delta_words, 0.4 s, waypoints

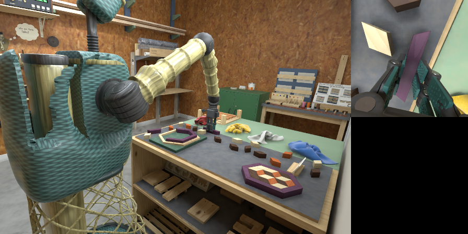R 284 459 1375, -1 100 -1, 67 1 74, 23. Base. Camera 508, 1 27 96, 100 -4 0

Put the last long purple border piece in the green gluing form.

R left 1 up 47 near 1 tipaway 0 close 8 B500500500
